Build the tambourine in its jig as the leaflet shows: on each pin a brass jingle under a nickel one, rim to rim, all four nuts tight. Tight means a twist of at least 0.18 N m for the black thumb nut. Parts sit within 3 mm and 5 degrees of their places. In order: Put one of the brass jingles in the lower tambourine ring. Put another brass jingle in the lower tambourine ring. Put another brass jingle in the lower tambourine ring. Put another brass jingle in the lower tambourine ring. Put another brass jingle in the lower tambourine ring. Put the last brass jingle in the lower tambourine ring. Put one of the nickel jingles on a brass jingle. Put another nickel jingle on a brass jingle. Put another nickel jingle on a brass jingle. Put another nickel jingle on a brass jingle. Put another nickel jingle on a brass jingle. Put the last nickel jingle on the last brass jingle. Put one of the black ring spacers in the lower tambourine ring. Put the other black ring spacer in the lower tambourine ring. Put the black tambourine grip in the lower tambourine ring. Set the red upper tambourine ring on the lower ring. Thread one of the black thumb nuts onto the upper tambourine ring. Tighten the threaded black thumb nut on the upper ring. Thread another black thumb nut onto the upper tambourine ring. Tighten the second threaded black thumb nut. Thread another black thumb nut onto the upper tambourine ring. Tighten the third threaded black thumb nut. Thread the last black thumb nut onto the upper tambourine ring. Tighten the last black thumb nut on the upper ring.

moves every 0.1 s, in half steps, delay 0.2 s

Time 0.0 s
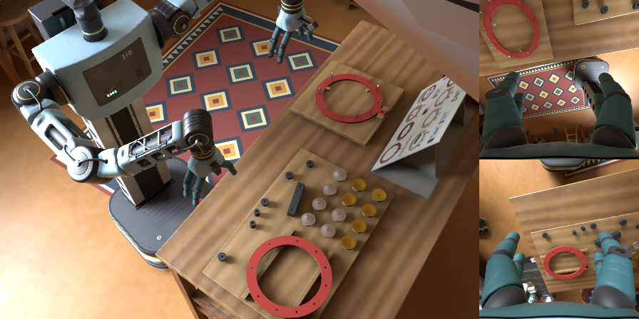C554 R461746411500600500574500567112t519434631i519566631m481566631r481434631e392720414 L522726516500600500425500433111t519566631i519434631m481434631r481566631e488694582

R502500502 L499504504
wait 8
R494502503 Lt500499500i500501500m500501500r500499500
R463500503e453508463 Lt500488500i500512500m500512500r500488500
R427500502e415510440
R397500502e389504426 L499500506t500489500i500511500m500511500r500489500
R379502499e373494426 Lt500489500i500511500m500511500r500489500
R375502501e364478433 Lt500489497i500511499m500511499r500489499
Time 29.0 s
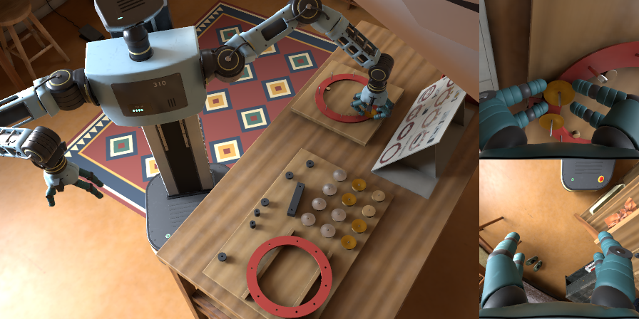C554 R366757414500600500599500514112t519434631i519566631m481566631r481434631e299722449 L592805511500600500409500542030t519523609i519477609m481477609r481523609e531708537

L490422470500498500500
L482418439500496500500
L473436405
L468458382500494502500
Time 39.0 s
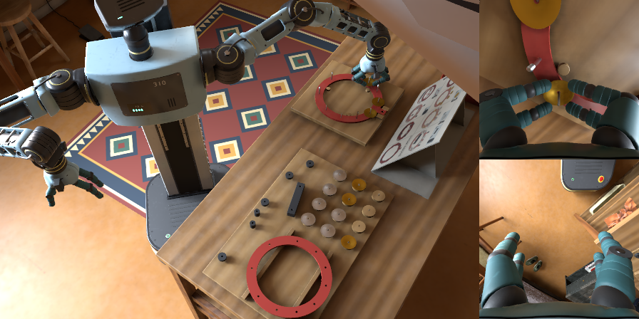C554 R366757414500600500599500514112t519434631i519566631m481566631r481434631e299722449 L597804548501600500400501505022t519520609i519482609m481481609r481519609e527717545

hold
hold
L500484502
L500456502
L494430483
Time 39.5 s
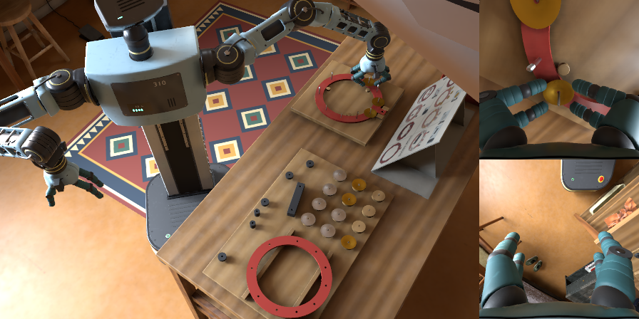C554 R366757414500600500599500514112t519434631i519566631m481566631r481434631e299722449 L597804548501600500400501505030t519523609i519477609m481477609r481523609e527717545

L485418449500502500500
L474428414500504502500
L468448382500506502500
L462472368500506502500e500440474
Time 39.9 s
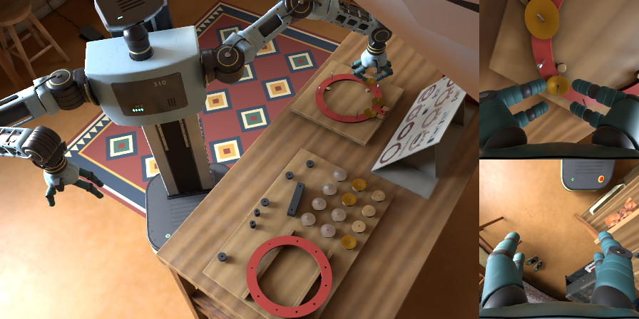C554 R366757415500600500599500514112t519434631i519566631m481566631r481434631e299722449 L596794544501600500400501506030t519523609i519477609m481477609r481523609e525711546

L461488359498506500500e507450467
L457496357498506500500
L457500355498506502500
L455502355498506502500
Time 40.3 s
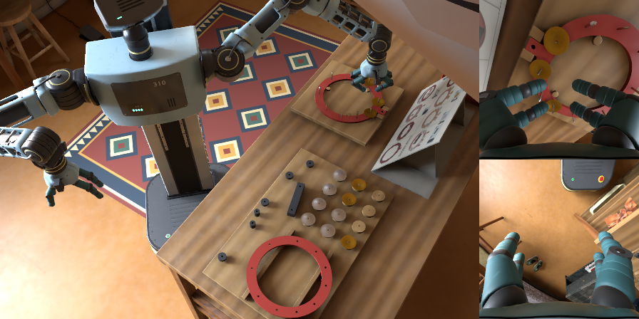C554 R366757414500600500599500514112t519434631i519566631m481566631r481434631e299722449 L591789524501600501400501509030t519523609i519477609m481477609r481523609e523701544

L456502353
L457502355498504502500
L457502355498506500500
L457502357498506500500
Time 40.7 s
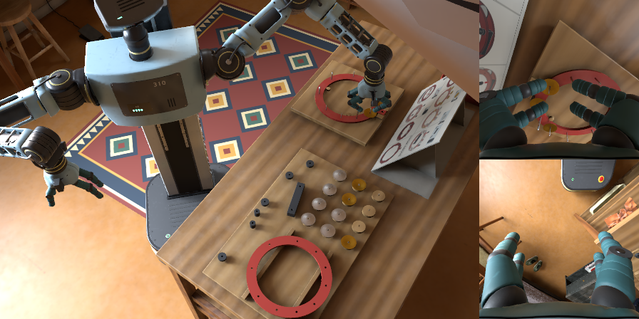C554 R366757414500600500599500514112t519434631i519566631m481566631r481434631e299722449 L585789501500600500401500511030t519523609i519477609m481477609r481523609e526697539

L457502359498506500500
L457502359
L457500357498504500500
L457500357498506500500
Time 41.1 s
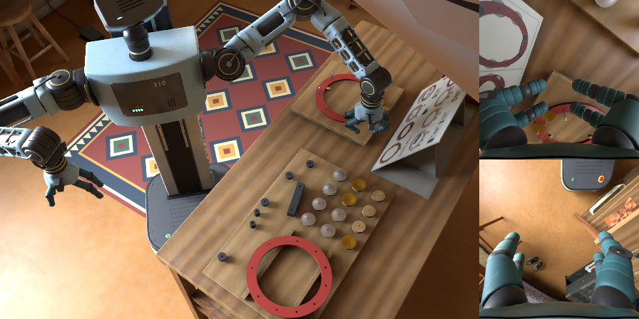C554 R366757414500600500599500514112t519434631i519566631m481566631r481434631e299722449 L579789478500600500401500514030t519523609i519477609m481477609r481523609e530698531

L457500357498506500500
L457502359498506500500
L459502359
L459502361498504500500
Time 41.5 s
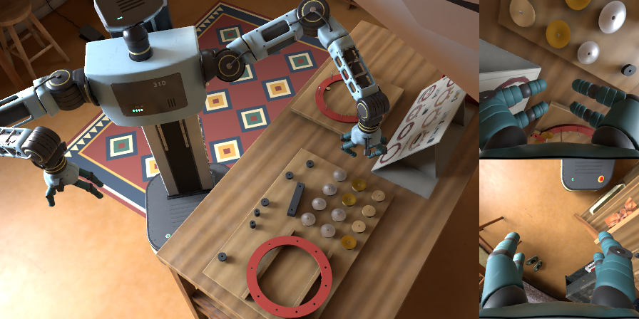C554 R366757414500600500599500514112t519434631i519566631m481566631r481434631e299722449 L572789456500600500401500517030t519523609i519477609m481477609r481523609e537704522

L459500361498504500500
L459500361498506500500
L457502361
L457504361498504500500
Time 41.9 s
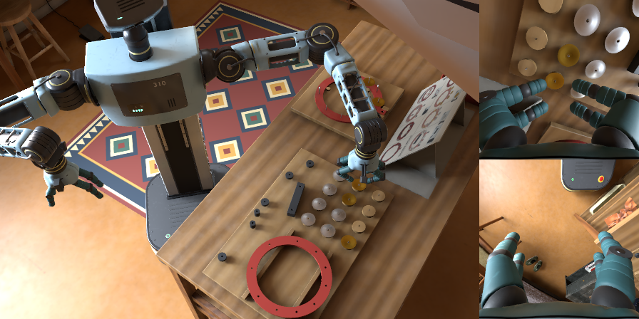C554 R366757414500600500599500514112t519434631i519566631m481566631r481434631e299722449 L567789433500600500402500520030t519523609i519477609m481477609r481523609e542718509

L455508359498506498500
L454518362498506498500
L454536366
L459554389500506498500
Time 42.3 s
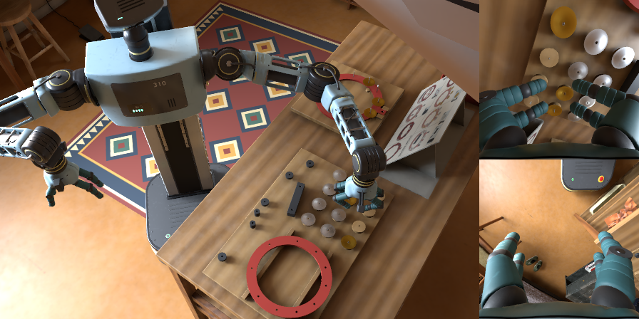C554 R366757414500600500599500514112t519434631i519566631m481566631r481434631e299722449 L561790411499600500402499522030t519523609i519477609m481477609r481523609e541737490

L469570421
L478566455499506496500
L488546482
hold
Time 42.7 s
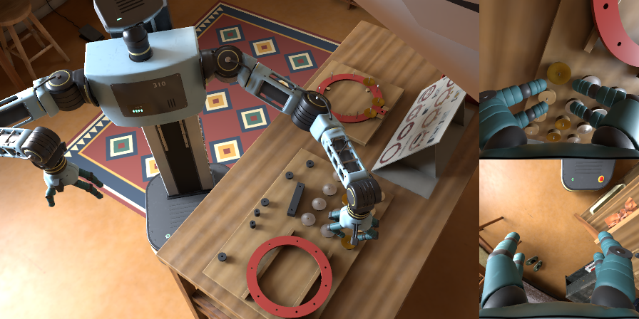C554 R366757414500600500599500514112t519434631i519566631m481566631r481434631e299722449 L556798393498600501403498524030t519523609i519477609m481477609r481523609e532744470

hold
hold
hold
L497514506
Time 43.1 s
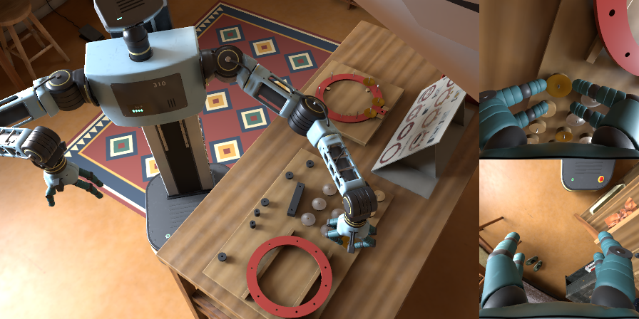C554 R366757414500600500599500514112t519434631i519566631m481566631r481434631e299722449 L555802391500600500403500526030t519523609i519477609m481477609r481523609e529746467

L497526506
L497532506
L497528508
hold
L497508508
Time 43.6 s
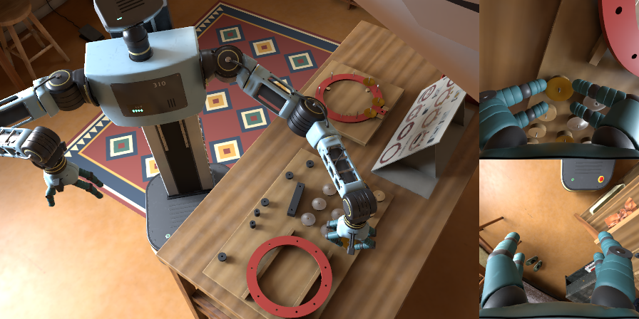C554 R366757414500600500599500514112t519434631i519566631m481566631r481434631e299722449 L555805391500600500403500526030t519523609i519477609m481477609r481523609e529747466

hold
hold
hold
Lt500489500i500511500m500511500r500489500
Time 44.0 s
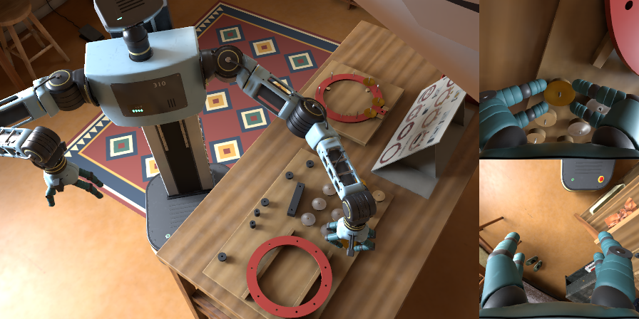C554 R366757414500600500599500514112t519434631i519566631m481566631r481434631e299722449 L555807391500600500403500526030t519523609i519477609m481477609r481523609e528747466

Lt500498499i500503499m500503499r500498499
Lt500496500i500504500m500504500r500497500
Lt500495500i500505500m500505500r500495500
Lt500495500i500505500m500505500r500496500
Lt500495500i500505500m500505500r500495500
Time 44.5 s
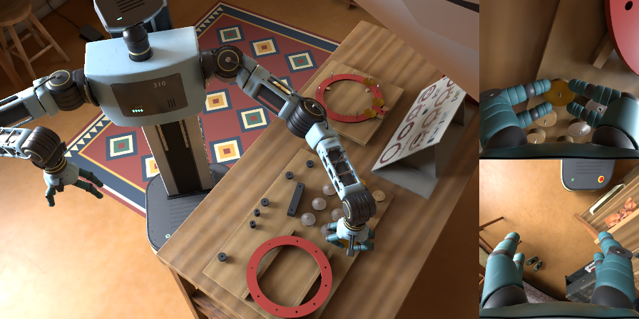C554 R366757414500600500599500514112t519434631i519566631m481566631r481434631e299722449 L555807391500600500403500526021t519519609i519482609m481482609r481519609e528747466

Lt500498499i500502499m500502499r500498499
Lt500497497i500504497m500505497r500496497
L497490508i500505497r500495497
L497468508t500496498e493480477
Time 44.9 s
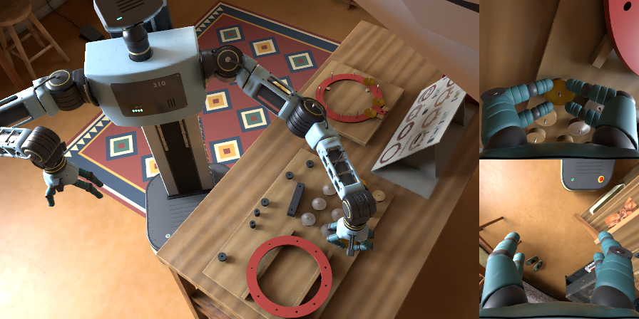C554 R366757414500600500599500514112t519434631i519566631m481566631r481434631e299722449 L555807391500600500403500526014t519515610i519485610m481484610r481516610e528747466

L497438506r500496498
L497412506
L495404505
L495408505
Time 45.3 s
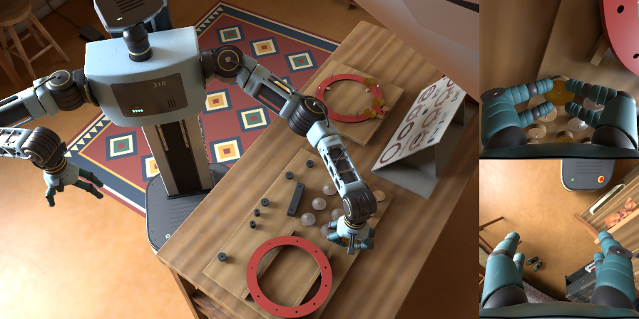C554 R366757414500600500599500514112t519434631i519566631m481566631r481434631e299722449 L555803391500600500403500526014t519515609i519485610m481484610r481516609e530745467

L495430505
L497458506
hold
L497494508
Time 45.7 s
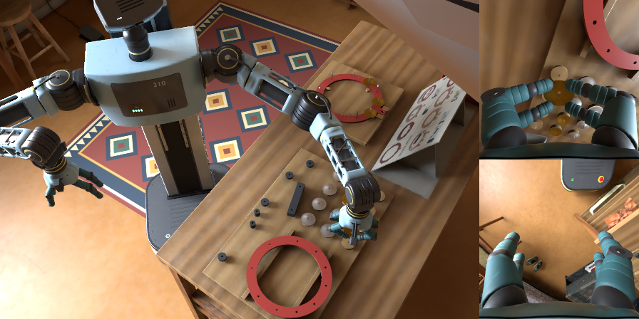C554 R366757414500600500599500514112t519434631i519566631m481566631r481434631e299722449 L555789391500600499403501526013t519515609i519485610m481484610r481516609e531741467

hold
hold
hold
B501499505
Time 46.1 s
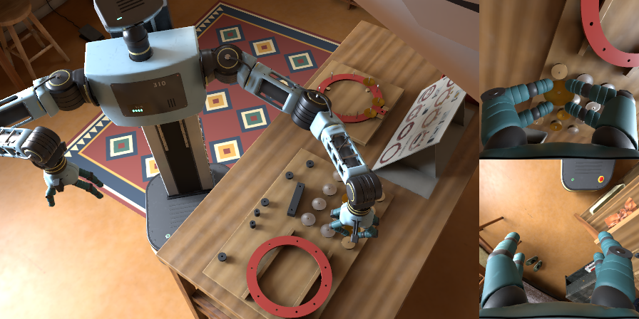C554 R366757414500600500599500514112t519434631i519566631m481566631r481434631e299722449 L555787391500600500403500526013t519515609i519485610m481484610r481516609e532740467

B502498518
B504496536
B506495552
B508494561
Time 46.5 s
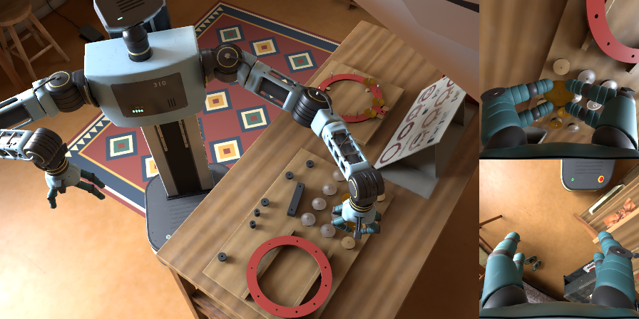C554 R369757412500600500599500517112t519434631i519566631m481566631r481434631e300722447 L558787395500600500403500522013t519515609i519485610m481484610r481516609e532740469

B508493561
B506494554
B504496540
B502498520
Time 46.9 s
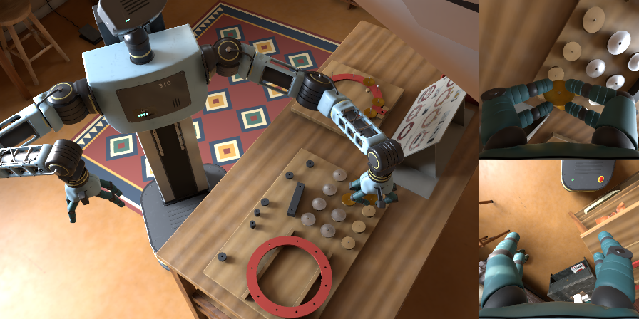C554 R384757403500600500594500533112t519434631i519566631m481566631r481434631e310722426 L574787418500600500400500506013t519515609i519485610m481484610r481516609e535740485

hold
hold
hold
hold
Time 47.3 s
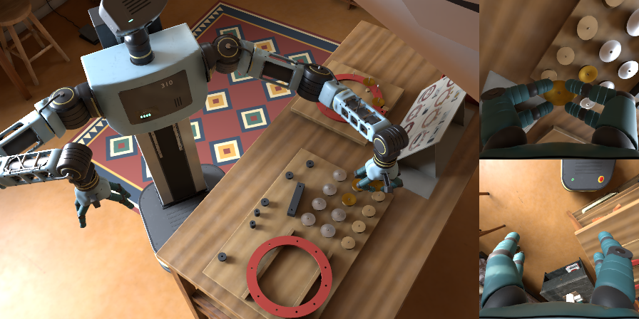C554 R389757401500600500592500538112t519434631i519566631m481566631r481434631e315722417 L578787426500600500400500501013t519515609i519485610m481484610r481516609e536740493

hold
R497502504 L492502531500494500500
L490502559500488500500
L487504597498480500500
L483506625498476500500
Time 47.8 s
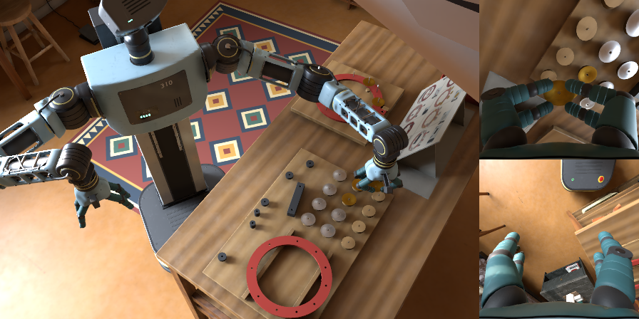C554 R389757401500600500592500538112t519434631i519566631m481566631r481434631e315722417 L578787426500600500400500500013t519515609i519485610m481484610r481516609e536740494

L480506645500472500500
L479504653500470502500
L476504656502468502500
L474502656502468502500
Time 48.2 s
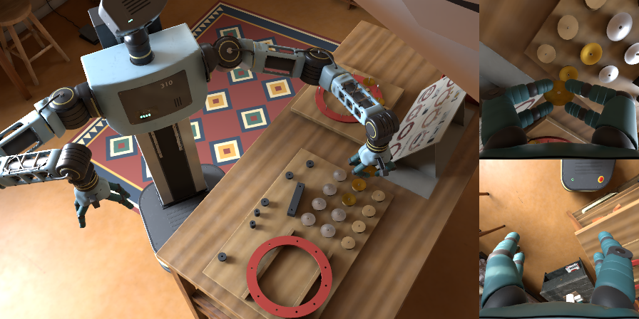C554 R389757401500600500592500538112t519434631i519566631m481566631r481434631e315722418 L576787442502600499401502489013t519514609i519485610m481484610r481516609e539739513

L474502656502468502500e468364599
L474502656500468502500
L476502656500468502500
L476506658500468502500
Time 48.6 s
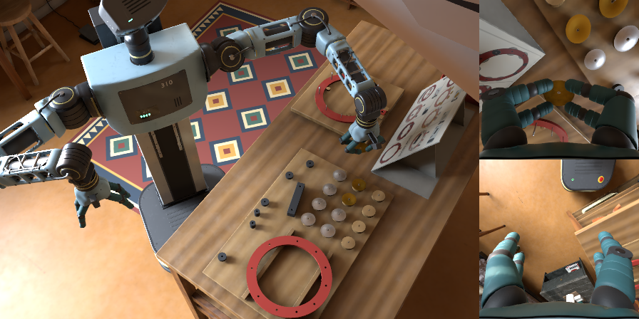C554 R389757401500600500592500538112t519434631i519566631m481566631r481434631e315722418 L573788465502600500404502473013t519514609i519485610m481484610r481516609e536718535

L476510656500468502500
L479516653500468502500
L480528632500470502500
L483536607500476502500
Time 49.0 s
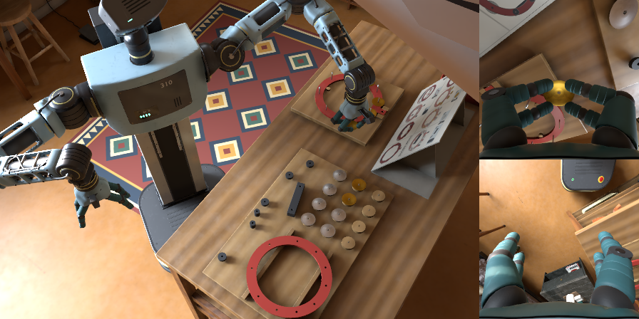C554 R389757401500600500593500538112t519434631i519566631m481566631r481434631e315722418 L569789488502600500410502457013t519514609i519485610m481484610r481516609e526700547

L488532569502484502500
hold
L496508516502496500500
hold
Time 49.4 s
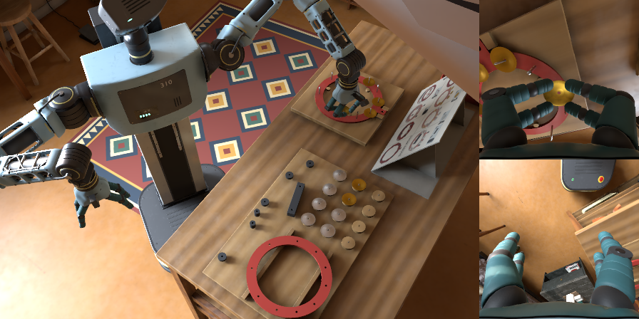C554 R389757401500600500592500538112t519434631i519566631m481566631r481434631e315722417 L567794506501600499417500445013t519514609i519485610m481484610r481516609e519694552

L497500504
hold
hold
hold
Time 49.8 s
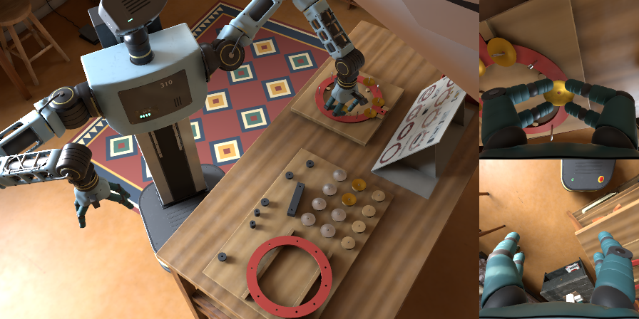C554 R389757401500600500592500538112t519434631i519566631m481566631r481434631e315722417 L566795508501600500418501443013t519514609i519485610m481484610r481516609e519694552

L498510502
L497520504
L497530504
L497536504
L497540504
L500540502
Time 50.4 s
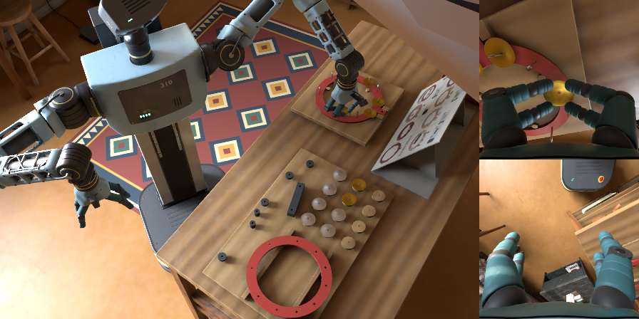C554 R389757401500600500592500538112t519434631i519566631m481566631r481434631e315722417 L566797508501600500418501443013t519514609i519485610m481484610r481516609e520695551

L498534502
L498524502
hold
L497506504
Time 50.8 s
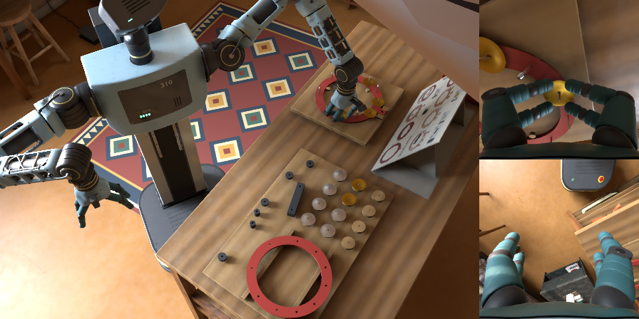C554 R389757401500600500592500538112t519434631i519566631m481566631r481434631e315722417 L567803508501600500418501443013t519514609i519485610m481484610r481516609e523697550

hold
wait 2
Lt500498498i500503497m500504497r500497498
Lt500502499i500498498m500499498r500501499
Lt500507499i500493499m500494499r500506499
